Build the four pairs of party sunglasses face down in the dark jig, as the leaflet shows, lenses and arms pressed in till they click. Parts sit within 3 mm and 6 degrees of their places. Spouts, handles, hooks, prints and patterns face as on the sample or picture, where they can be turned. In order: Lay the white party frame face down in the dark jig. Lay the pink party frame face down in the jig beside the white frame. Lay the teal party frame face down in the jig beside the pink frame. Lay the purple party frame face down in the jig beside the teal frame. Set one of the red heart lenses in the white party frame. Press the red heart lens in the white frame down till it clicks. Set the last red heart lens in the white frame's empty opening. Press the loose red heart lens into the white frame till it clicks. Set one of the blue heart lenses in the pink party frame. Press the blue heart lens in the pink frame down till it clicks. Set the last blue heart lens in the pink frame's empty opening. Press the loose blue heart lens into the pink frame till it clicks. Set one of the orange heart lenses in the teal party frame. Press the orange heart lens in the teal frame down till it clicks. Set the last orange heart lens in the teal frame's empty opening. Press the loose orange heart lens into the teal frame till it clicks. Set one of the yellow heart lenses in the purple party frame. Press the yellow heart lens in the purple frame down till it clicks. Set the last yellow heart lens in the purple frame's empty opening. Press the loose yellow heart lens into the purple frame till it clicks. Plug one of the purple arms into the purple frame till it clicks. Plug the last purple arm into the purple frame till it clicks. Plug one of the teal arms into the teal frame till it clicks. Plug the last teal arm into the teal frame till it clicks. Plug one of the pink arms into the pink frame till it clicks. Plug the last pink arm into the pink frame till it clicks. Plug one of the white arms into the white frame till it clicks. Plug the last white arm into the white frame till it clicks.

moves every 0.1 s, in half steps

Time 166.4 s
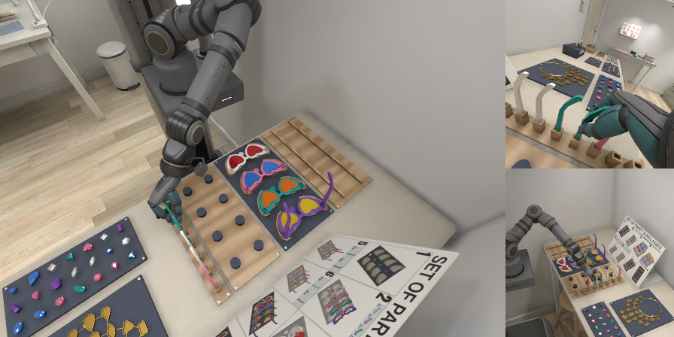C555 R454628309522590462413500450000t513532605i514546606m506537562e493554407

R502438500
R509418504t501508498i501492498
R541420517502500500500m500500497
R577440533
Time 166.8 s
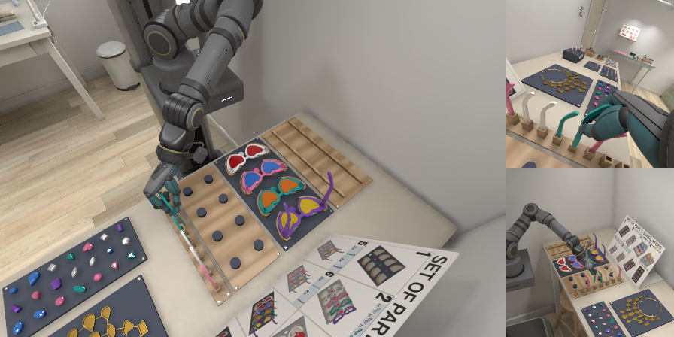C555 R457617310522590463413500450000t513532605i514545606m506537558e494552412

R608466548e542542591
R623486555m500500497e541556595
R629498556e533558593
R631502557e524556587
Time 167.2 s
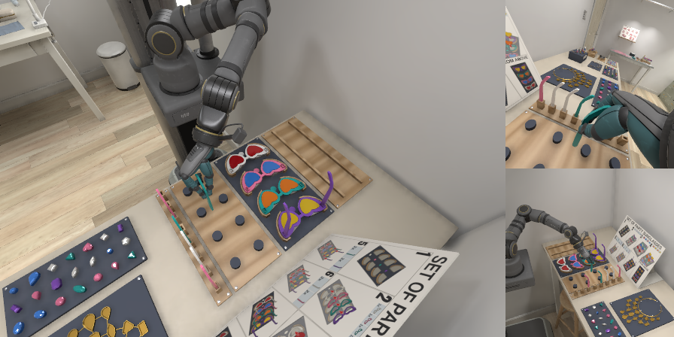C555 R473614318522590463413500450000t513532605i514544606m506537556e500560426

R631504557e516552577
R631504557e511552572
R631506559
R631506559
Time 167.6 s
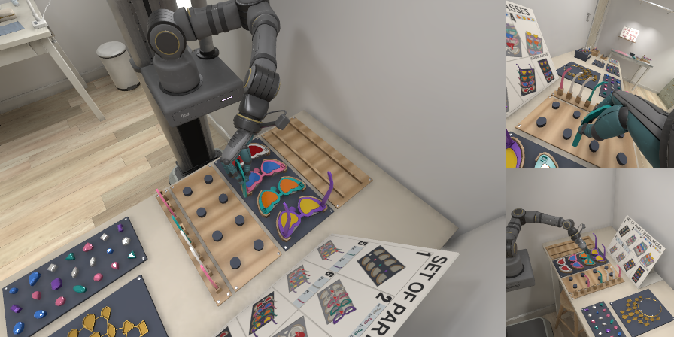C555 R497615329522590463413500450000t513532605i514544606m506537555e502568438

R631506559
R631506557
R631508557
R627510556e502530509
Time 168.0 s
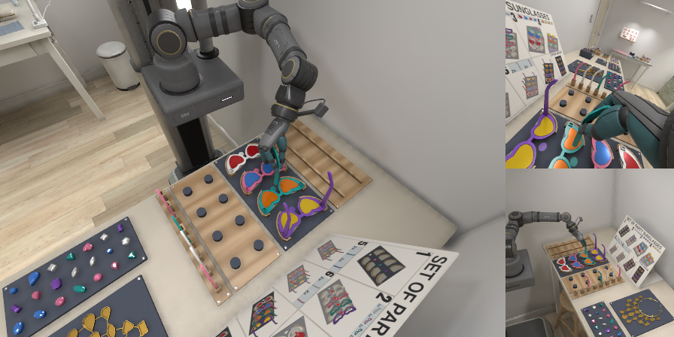C555 R518616338521590463413500450000t513532605i514544606m506537555e502574444

R612518551e501528504
R592526540e503528497
R562530528e504520493
R537530516e504518493
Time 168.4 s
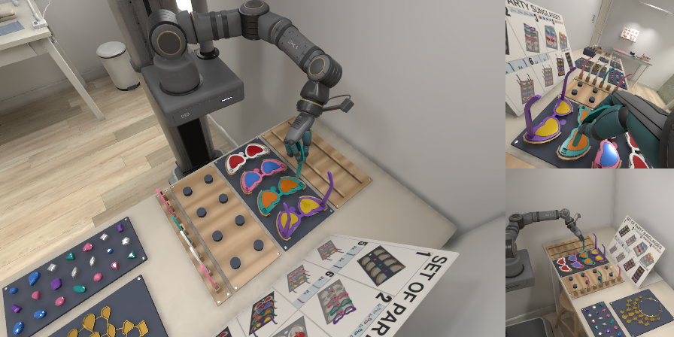C555 R532620345521590463413500450000t513532605i514544606m506537555e503578445

R517522508e503512495
R505512503502498498500e500504500
Re500502502
hold
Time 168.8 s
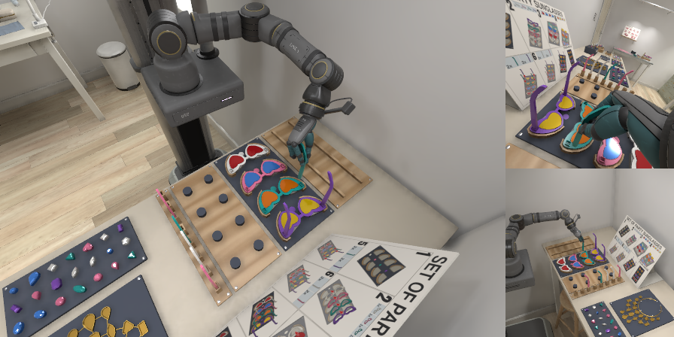C555 R534622346522590464414501450000t513532605i514544606m506537555e503579444

R500498498
hold
hold
R503500488496506499500
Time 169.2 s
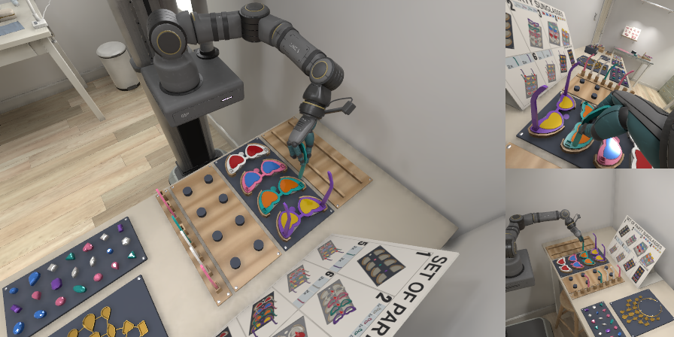C555 R534622346522591464414501449000t513532605i514544606m506537555e503580444

R507502479494508499500
R507506479494508499500t503508498i501494498
R503510486
R501514494
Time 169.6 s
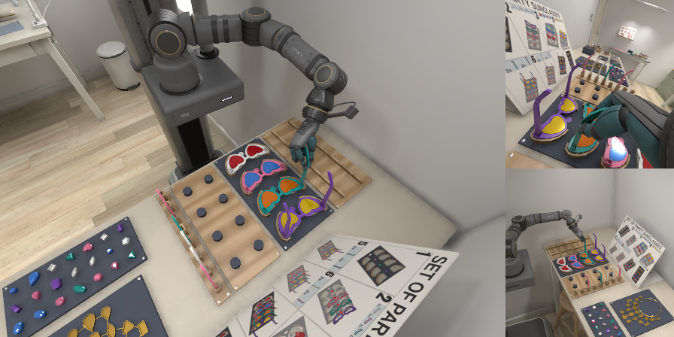C555 R535623343521589460412500453000t514531605i514543606m506537555e503581441

R500516498
R498514498
R498510498
hold
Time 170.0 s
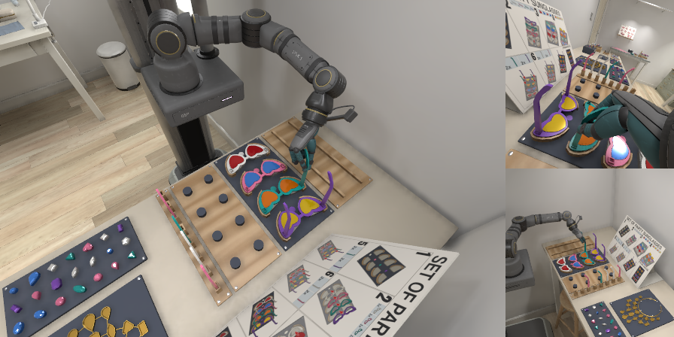C555 R535625343521589460412500453000t514531605i514543605m506537555e503582441

hold
Rt500509497
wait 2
R498504498500490500500t501516494i501490496
R497508497500480500500t502523490i503483492
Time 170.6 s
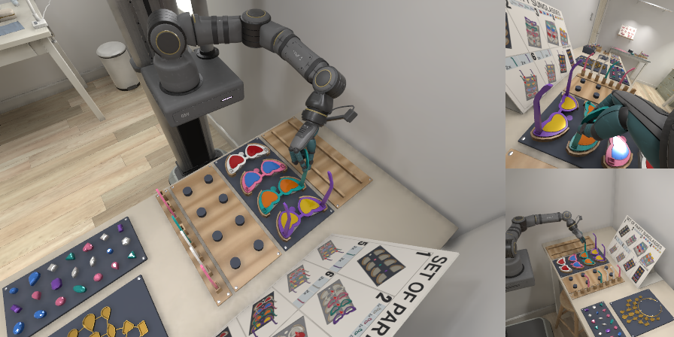C555 R535625343521589460412500452000t514531605i514543605m506537555e503582441

R496514499500478500500t503526488i504479490m500501499
R498520500500482500500m500501498
R498524500i504478489
R500528498502494500500
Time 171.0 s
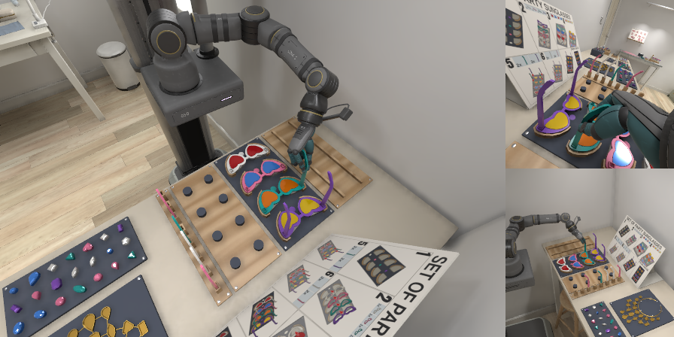C555 R535626343526589462418500443000t515533604i514544606m506538553e503582444

R500526498502496500500
Rt500523489i504477488
hold
hold
R501512496504506501500
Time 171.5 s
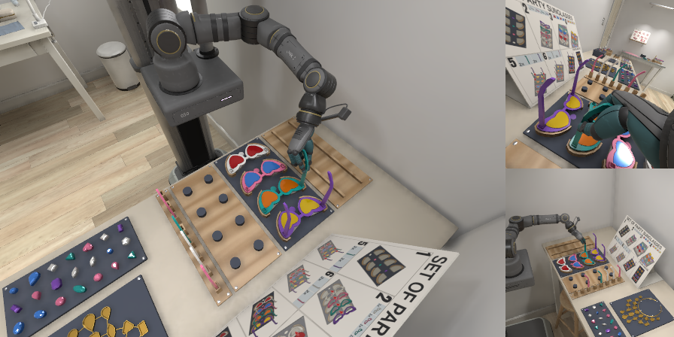C555 R535627343527589462419500442000t516533604i514543606m506538553e503582445

R501504496504510501500t500518493i503482492
R501502496t500506498i501494498
Rt500499500i500501500
Ri500501500
